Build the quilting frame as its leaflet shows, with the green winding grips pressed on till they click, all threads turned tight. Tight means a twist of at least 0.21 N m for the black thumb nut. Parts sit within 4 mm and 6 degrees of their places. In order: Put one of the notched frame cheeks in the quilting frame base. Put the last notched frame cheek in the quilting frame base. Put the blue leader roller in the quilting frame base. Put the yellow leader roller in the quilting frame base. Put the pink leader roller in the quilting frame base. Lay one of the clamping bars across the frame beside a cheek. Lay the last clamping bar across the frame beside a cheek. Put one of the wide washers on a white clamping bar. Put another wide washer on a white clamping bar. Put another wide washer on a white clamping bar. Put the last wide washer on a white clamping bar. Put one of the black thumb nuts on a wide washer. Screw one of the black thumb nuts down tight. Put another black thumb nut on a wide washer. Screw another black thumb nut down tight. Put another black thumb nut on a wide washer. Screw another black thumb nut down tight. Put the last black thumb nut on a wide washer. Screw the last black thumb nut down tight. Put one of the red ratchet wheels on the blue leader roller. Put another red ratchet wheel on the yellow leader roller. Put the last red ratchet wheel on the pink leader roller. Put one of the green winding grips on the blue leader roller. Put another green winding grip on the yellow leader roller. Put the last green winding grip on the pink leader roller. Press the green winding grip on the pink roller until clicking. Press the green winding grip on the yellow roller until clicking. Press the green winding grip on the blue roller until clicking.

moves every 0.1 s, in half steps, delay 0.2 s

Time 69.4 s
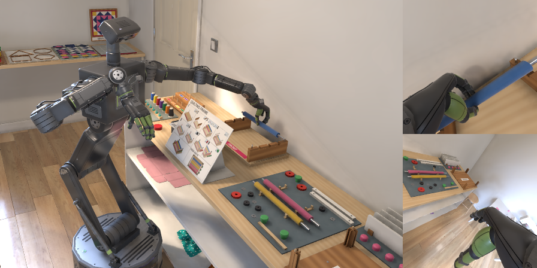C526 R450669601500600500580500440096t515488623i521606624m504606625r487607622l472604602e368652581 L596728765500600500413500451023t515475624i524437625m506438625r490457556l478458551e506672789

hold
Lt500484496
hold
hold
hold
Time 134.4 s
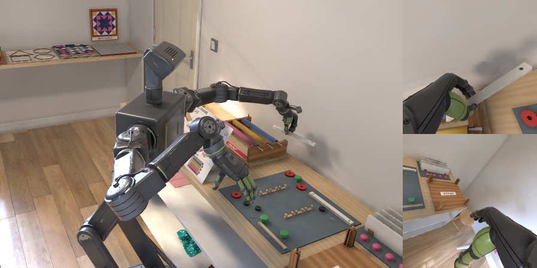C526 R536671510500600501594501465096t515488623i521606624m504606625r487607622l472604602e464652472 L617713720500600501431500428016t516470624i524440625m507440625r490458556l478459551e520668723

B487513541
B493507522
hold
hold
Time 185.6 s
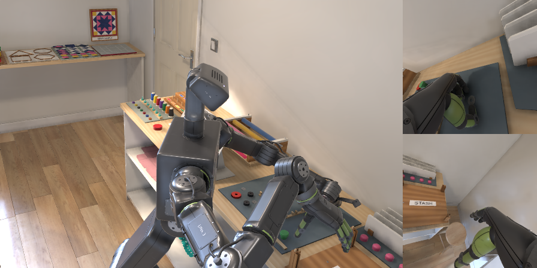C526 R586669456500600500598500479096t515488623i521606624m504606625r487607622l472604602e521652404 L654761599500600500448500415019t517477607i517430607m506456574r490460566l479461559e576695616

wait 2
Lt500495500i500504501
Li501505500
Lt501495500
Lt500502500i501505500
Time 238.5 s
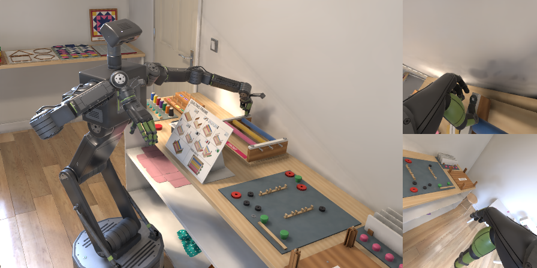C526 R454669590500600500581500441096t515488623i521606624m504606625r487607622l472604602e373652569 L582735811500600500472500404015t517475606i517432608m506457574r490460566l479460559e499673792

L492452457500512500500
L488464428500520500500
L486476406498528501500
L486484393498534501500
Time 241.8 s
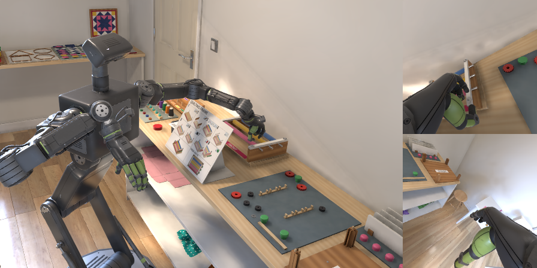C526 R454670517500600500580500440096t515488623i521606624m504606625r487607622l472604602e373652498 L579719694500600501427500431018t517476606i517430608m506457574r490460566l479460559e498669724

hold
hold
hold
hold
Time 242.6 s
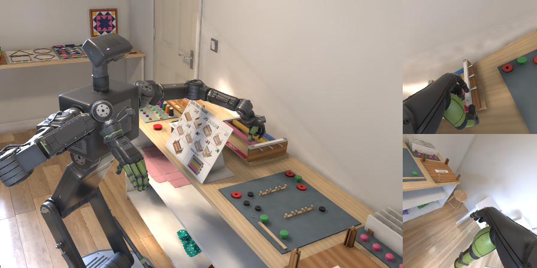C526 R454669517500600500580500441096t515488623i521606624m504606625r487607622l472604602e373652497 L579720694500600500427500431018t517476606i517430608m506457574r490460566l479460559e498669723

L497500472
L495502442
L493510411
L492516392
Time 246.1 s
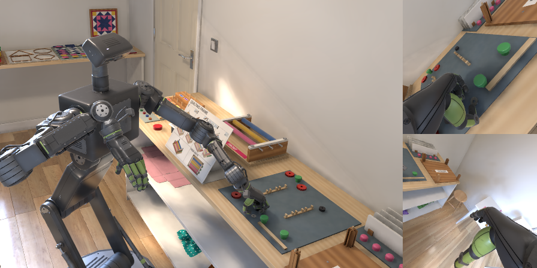C526 R454669517500600500580500441096t515488623i521606624m504606625r487607622l472604602e373652497 L571758598500600500403500476018t517476606i517430608m506457574r490460566l479460559e510695658

L499508503
L499506503
L499506503
L499506503
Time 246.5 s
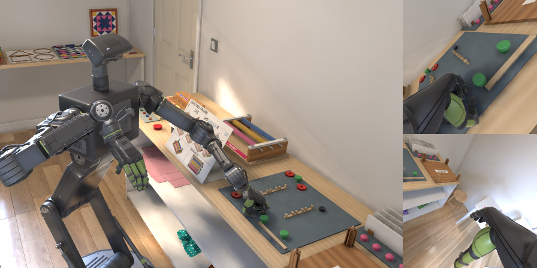C526 R454669517500600500580500441096t515488623i521606624m504606625r487607622l472604602e373652497 L571760598500600500403500477018t517476606i517430608m506457574r490460566l479460559e510696658

L497506504
L497506504
L499498503
hold
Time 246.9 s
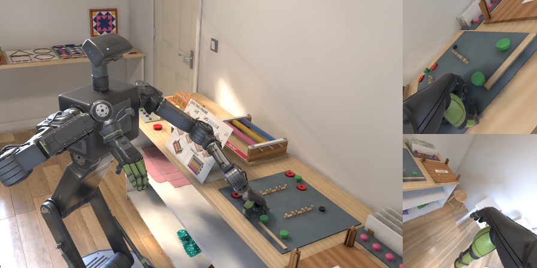C526 R454669517500600500580500441096t515488623i521606624m504606625r487607622l472604602e373652497 L571762598500600499403500477018t517476606i517430607m506457574r490460566l479460559e509696658

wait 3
Li499499501
Lt500495500i500504501
hold
Li500505500
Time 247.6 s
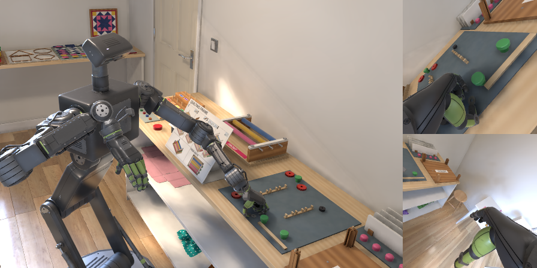C526 R454669517500600500580500441096t515488623i521606624m504606625r487607622l472604602e373652497 L571761598500600500403500477018t517476606i517430607m506457574r490460566l479460559e509696658

L496500502i501505500
Li501505500
Lt500499500i500505500
Lt500498500i500505500
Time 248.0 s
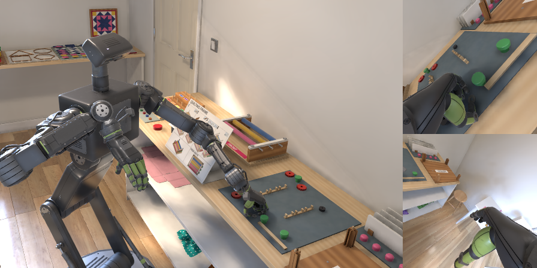C526 R454669517500600500580500441096t515488623i521606624m504606625r487607622l472604602e373652497 L571761598500600500403500477011t517471606i518434608m506457574r490460566l479460559e509696658

Lt500497500i500505500
Lt501497500i501505500
Lt501497500i501505500
Lt500499499i500502499m500500499r500500499
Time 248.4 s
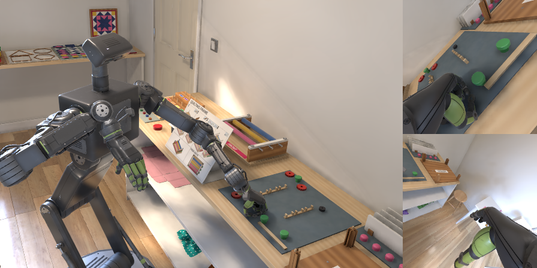C526 R454669517500600500580500441096t515488623i521606624m504606625r487607622l472604602e373652497 L571761598500600500403500477007t517469607i518439608m506457574r490460566l479460559e509696658

L498500501t500497498i500504497m501500497r500500497l500500498
hold
Lt500496498i501506498m500500497r500500497l501500497
Lm500500497r500500497
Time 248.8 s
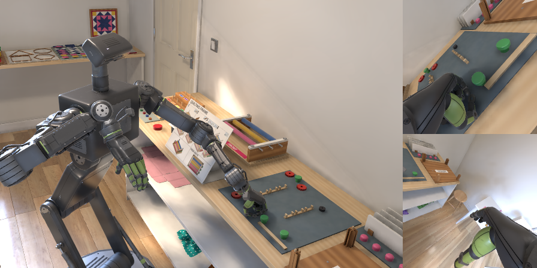C526 R454669517500600500580500441096t515488623i521606624m504606625r487607622l472604602e373652497 L571761598500600500403500477007t517469607i518439608m506457572r490460564l479460558e509696658

Lm500500497r500500497l501499498
Lm500500497r500500497l500500498
L499496503
L499490503m500500497r500499498l500500498
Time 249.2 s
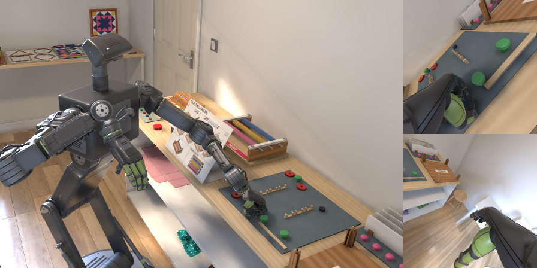C526 R454669517500600500580500441096t515488623i521606624m504606625r487607622l472604602e373652497 L571761598500600500403500477006t518469607i518439608m507457569r490460561l479460555e509696658

L499484503
L501478502
L499470503i501506497m500499499r499499498l500499499
L498458505500506500500
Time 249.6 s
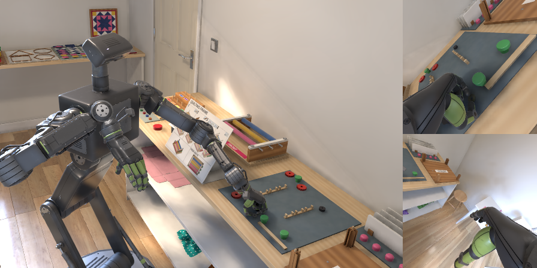C526 R454669517500600500580500441096t515488623i521606624m504606625r487607622l472604602e373652497 L571760598500600500403500477006t518469607i518439609m506457566r491459559l479460553e510696659

L501446511500516500500
L505436531500534500500
L505434554500550500500
L506434573500562500500e508458619
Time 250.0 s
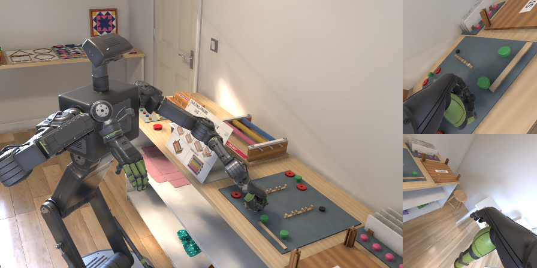C526 R454669517500600500580500441096t515488623i521606624m504606625r487607622l472604602e373652497 L571750599500600500401500486007t518469607i518439609m506456565r490458557l478459552e513692667

L508434583498566501500e500450621
L508434583498568501500e491448612
L508436579498570501500
L508440574500570500500
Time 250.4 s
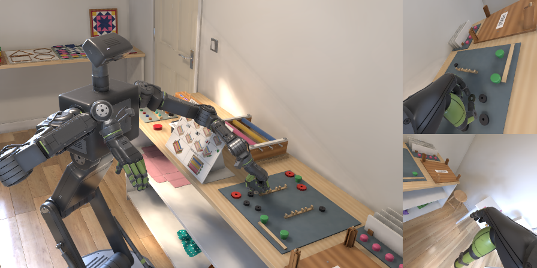C526 R454669518500600500580500441096t515488623i521606624m504606625r487607622l472604602e373652497 L573736615500600500405500531007t518469607i518439609m506456565r490458557l478459552e513682693

L509440572500568500500
L508442565498568501500
L507444559498568501500
L506450551500564500500
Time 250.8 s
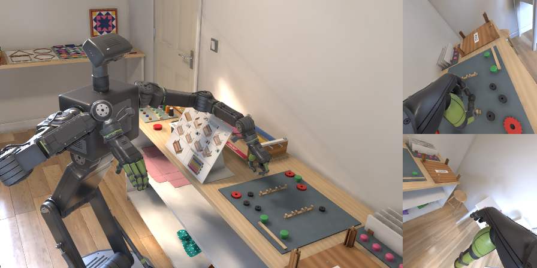C526 R454669518500600500580500441096t515488623i521606624m504606625r487607622l472604602e373652497 L575723631500600501432499574007t518469607i518439609m506456565r490458557l478459552e509674706

L504458543500558500500
L500468531500546500500
L499480521500532500500
L499490512500516500500
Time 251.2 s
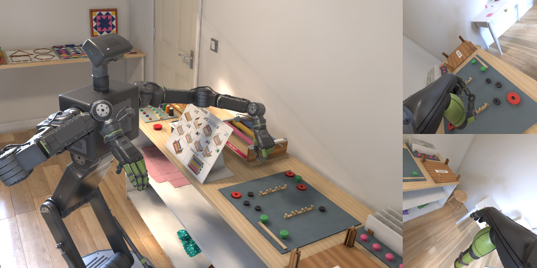C526 R454669518500600500580500441096t515488623i521606624m504606625r487607622l472604602e373652497 L576713641500600500471500596007t518469607i518439609m506456565r490458557l478459552e510672705

hold
hold
hold
hold
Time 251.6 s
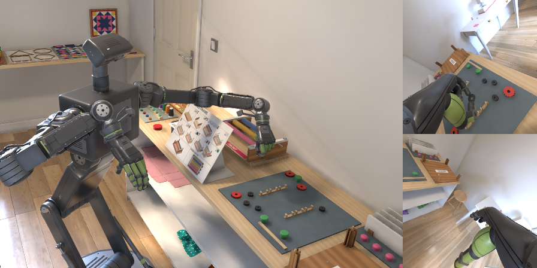C526 R454669518500600500580500441096t515488623i521606624m504606625r487607622l472604602e373652497 L576712643500600500481500598007t518469607i518439609m506456565r490458557l478459552e511672704

L497498499
L496498497
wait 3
B501501503
B502502511
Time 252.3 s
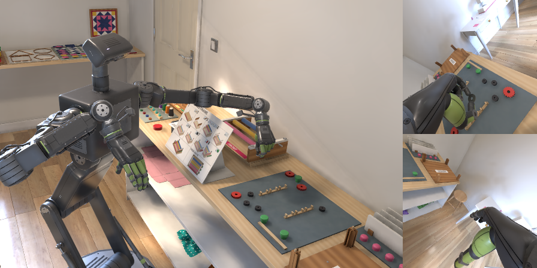C526 R454669518500600500580500441096t515488623i521606624m504606625r487607622l472604602e373652497 L576712643500600500481500598007t518469607i518439609m506456565r490458557l478459552e511672704

B505504522
B507506533
B510508543
B512510552
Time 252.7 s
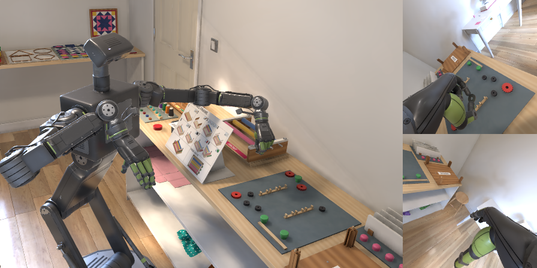C526 R462669521500600500584500445096t515488623i521606624m504606625r487607622l472604602e383652496 L577712653500600500475500597007t518469607i518439609m506456565r490458557l478459552e509672711

B513512560
B514514567
B515515573
B516515577
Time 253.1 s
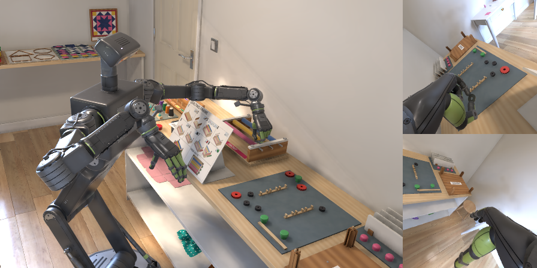C526 R488669535500600500592500461096t515488623i521606624m504606625r487607622l472604602e414652496 L577712685500600500459500591007t518469607i518439609m506456565r490458557l478459552e500672730

B516515578
B517516579
B517516578
B516515576
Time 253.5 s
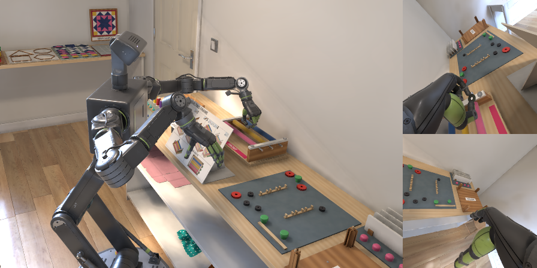C526 R517669560500600500599500484096t515488623i521606624m504606625r487607622l472604602e454652505 L568712727500600500438500579007t518469607i518439609m506456565r490458557l478459552e482672752

B515514571
B514513566
B513512560
B511510552
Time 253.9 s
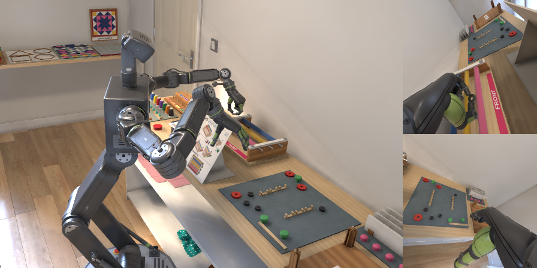C526 R538669589500600500600500506096t515488623i521606624m504606625r487607622l472604602e488652521 L552712763500600500423500563007t518469607i518439609m506456565r490458557l478459552e462672768

Lt499497498i502507496r500499500 B509508542
B507506532
B504504521
B502502510
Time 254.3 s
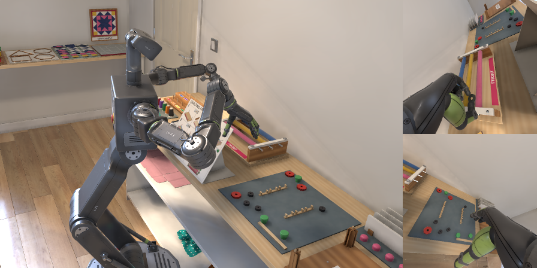C526 R547669608500600500598500519096t515488623i521606624m504606625r487607622l472604602e507652534 L538712783500600500415500552007t517469607i519439609m506456565r490458557l478459552e448672776

hold
hold
hold
hold
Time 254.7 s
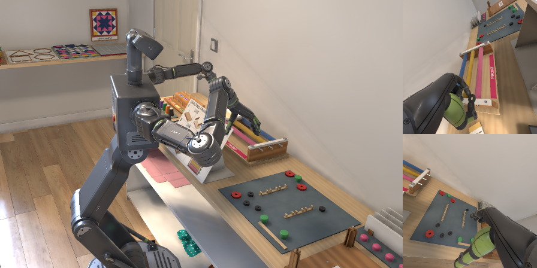C526 R548669610500600500598500521096t515488623i521606624m504606625r487607622l472604602e510652536 L536712785500600500414500551007t517469607i519439609m506456565r490458557l478459552e446672777

hold
hold
hold
hold
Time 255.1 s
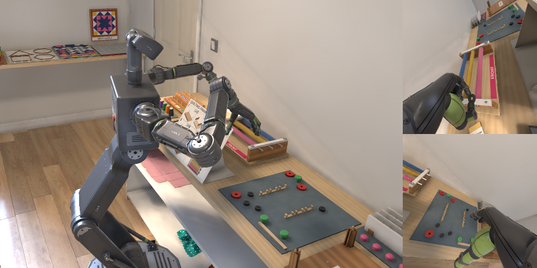C526 R548669610500600500598500521096t515488623i521606624m504606625r487607622l472604602e510652536 L536712785500600500414500551007t517469607i519439609m506456565r490458557l478459552e447672777

L500516496
L502538494
L506556491500502500500
L506566491
L503558493
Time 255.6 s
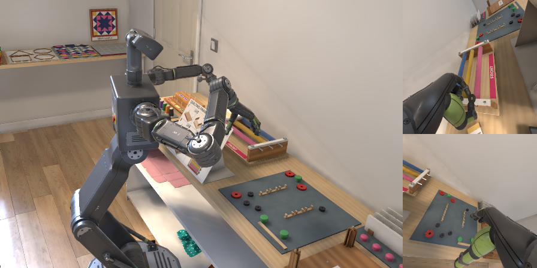C526 R548669610500600500598500521096t515488623i521606624m504606625r487607622l472604602e510652536 L536718784500600500414500551007t517469607i519439609m506456565r490458557l478459552e447675776

L501540496
L499518497
hold
hold
